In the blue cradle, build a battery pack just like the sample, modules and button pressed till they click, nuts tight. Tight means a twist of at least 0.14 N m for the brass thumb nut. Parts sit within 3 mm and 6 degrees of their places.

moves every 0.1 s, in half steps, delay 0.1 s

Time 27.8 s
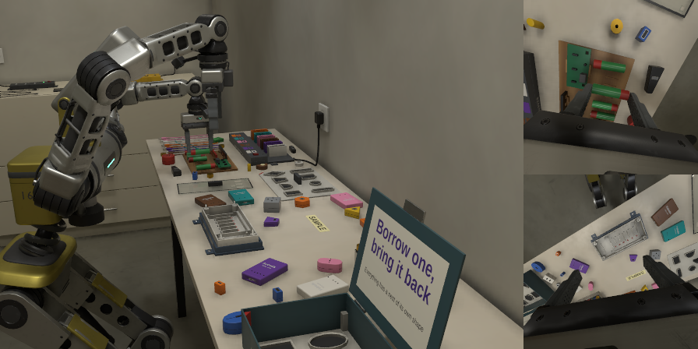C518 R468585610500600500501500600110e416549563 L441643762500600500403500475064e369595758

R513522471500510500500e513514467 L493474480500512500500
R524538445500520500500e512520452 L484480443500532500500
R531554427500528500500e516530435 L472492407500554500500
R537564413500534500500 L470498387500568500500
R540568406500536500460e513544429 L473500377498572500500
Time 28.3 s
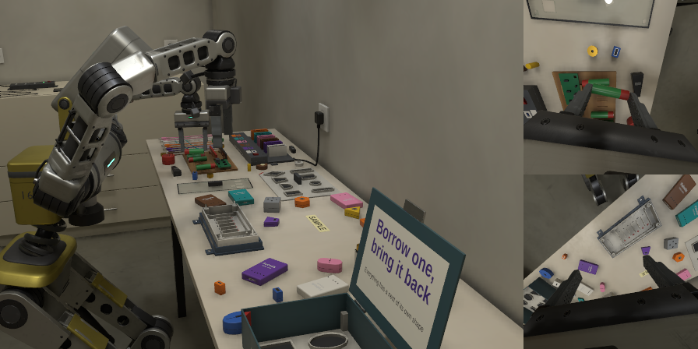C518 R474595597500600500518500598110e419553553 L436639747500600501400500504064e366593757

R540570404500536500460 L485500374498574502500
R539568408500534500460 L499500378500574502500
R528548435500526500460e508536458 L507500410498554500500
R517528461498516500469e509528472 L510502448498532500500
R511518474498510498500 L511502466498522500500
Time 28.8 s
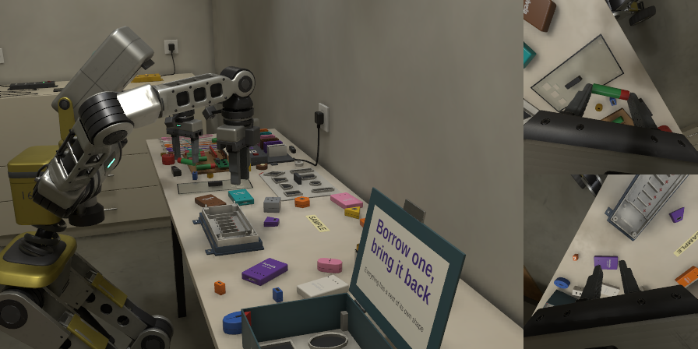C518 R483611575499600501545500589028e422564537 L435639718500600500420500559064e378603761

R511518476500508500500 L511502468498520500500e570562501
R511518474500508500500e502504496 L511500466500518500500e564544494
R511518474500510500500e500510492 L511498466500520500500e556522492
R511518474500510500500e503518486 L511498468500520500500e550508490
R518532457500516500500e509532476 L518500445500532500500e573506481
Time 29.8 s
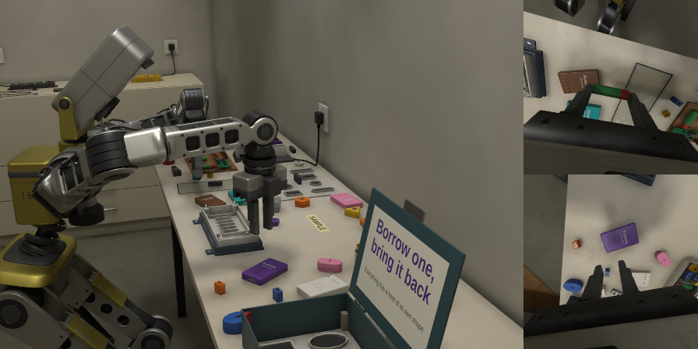C518 R495631547499600500574500567028e426579526 L447639683500600501481499598064e425614748

R535566421500530500500 L545500378498572500500e577434415
R522560447498520500500 L547500380498572498500e567440407
R513546473498510498500e508530494 L547500380498574498500e564466397
R506526490e504526492 L547500378498574500500e562490388
R502512498500502500500 L545500378496572500500e550500384
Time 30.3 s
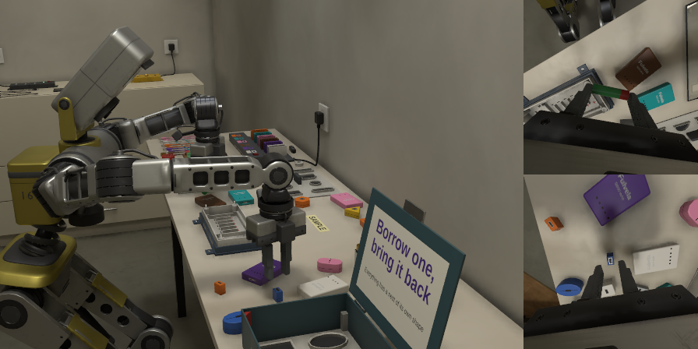C518 R501647532500600500586500551028e430590524 L459639651500600501548499588064e446600723

L545500380496572500500e538502384
L545500380498574500500
L545500378498574500500
L540512398496560500500
L527532433496540500500
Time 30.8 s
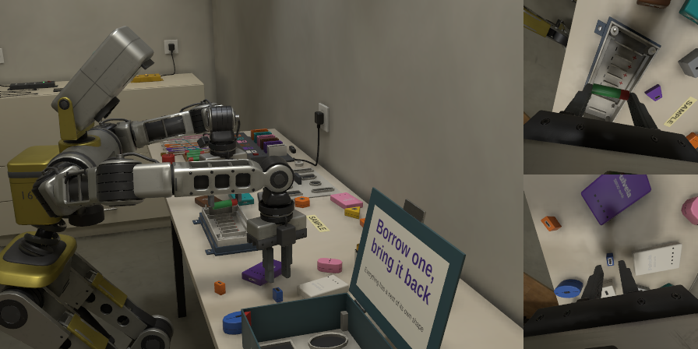C518 R501648532500600500586500550028e430592523 L471640619500600501592500539064e455599690

L515538465498522500500
L506528488498508500500
L504514498
hold
hold
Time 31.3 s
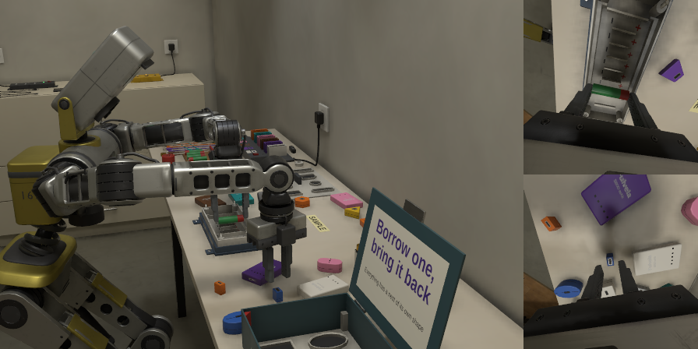C518 R501647532500600500586500550028e430592523 L474646612500600500597500525064e456603680

hold
L498512500
L498526498
L500532500
L500528500
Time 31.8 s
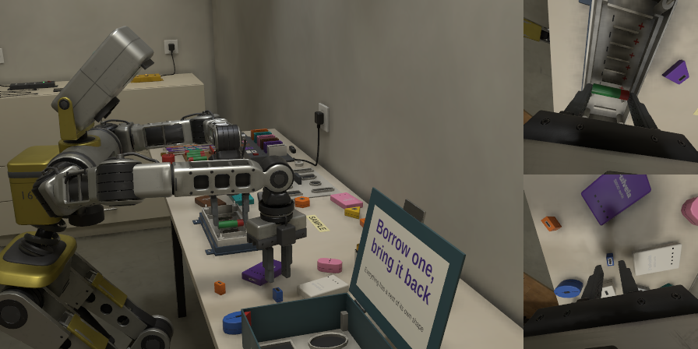C518 R501647532500600500586500550028e430592523 L474650612500600500597500526064e456605681

L500520500
L500512500
hold
hold
L500502500500500500510
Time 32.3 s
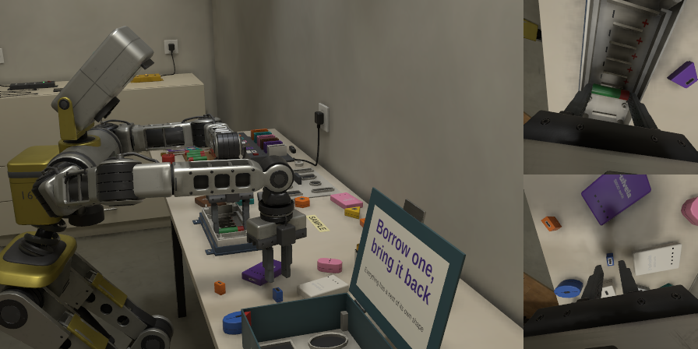C518 R501647532500600500586500550028e430592523 L474654612500600500597500525064e456608681

L500502500500500500506
L498500500
L500484500e498484502
L500462504500498500500
L497438524500492500500
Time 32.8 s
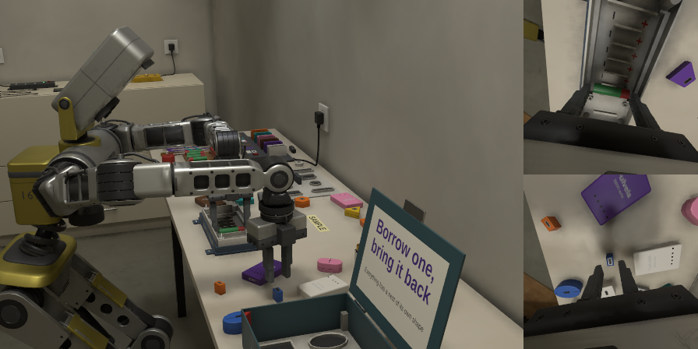C518 R501647532500600500586500550028e430592523 L474651612500600500597500526070e456607681

L494426552500484500500
L489448588500474500500
L486480617500466500500e486480615
R500500500 L485500631500462502500e473478629
L483500633500462502460e463490628
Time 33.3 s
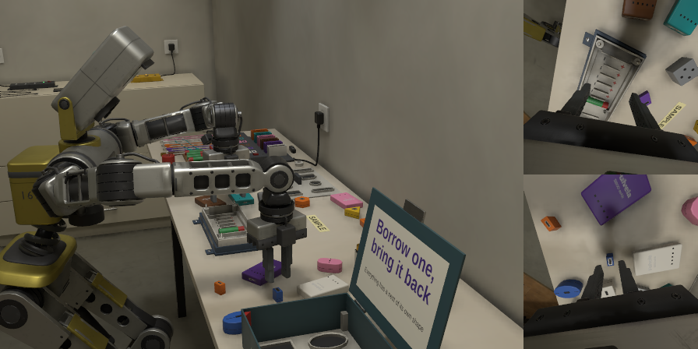C518 R501648532500600500586500550028e430592523 L472639633501600500589500546070e454599698

L481502631500462502460e455504620
L483502631502462500472
L483502633502462500500
L483500633500462502500
L483502633500460502500
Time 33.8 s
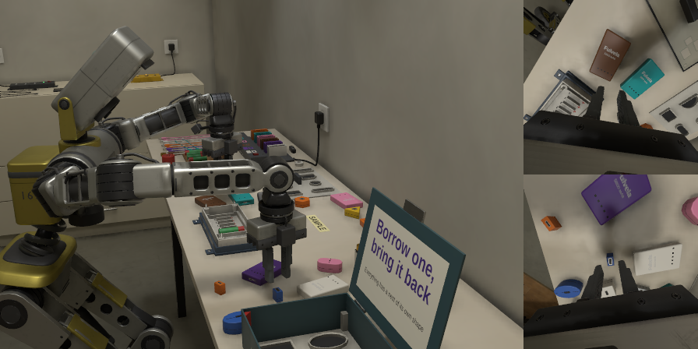C518 R501648532500600500586500550028e430592523 L467639669501600500567500575025e441600731

L485500631502460502500
L485500631502462500500e407512572
L483500631502462500500
L483500631500462500500
L485502631500462502500
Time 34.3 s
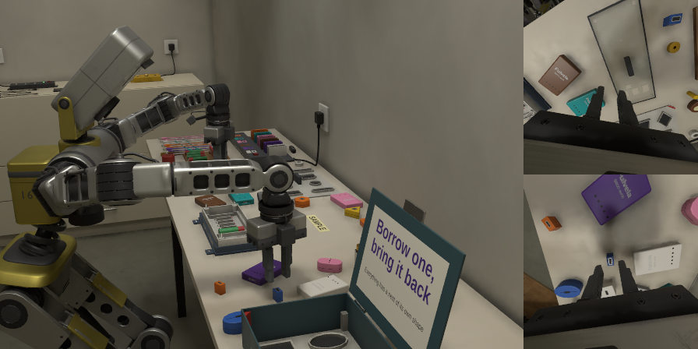C518 R501647532500600500586500550028e430592523 L462639705501600500535500594025e416605753

L485500631502462502500
L485500631502462500500
L485500631502462500500
L483500631502462500500
L485500631500462500500
